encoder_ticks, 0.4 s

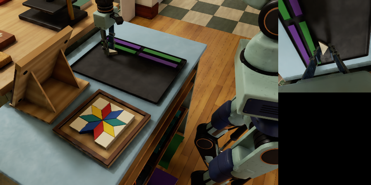R joints 26 61 9 71 -11 48 1, 606 -222 37, 1 0 -100, 27 96 0, 31. Torso joints 405. Base. Camera 253 678 689, 17 -70 -70, -97 -23 0
2346,2746,2151,2852,1926,2598,2058,31,405,0,0,2048

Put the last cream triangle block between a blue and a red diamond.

2348,2703,2165,2880,1912,2617,2010,27,405,0,0,2048
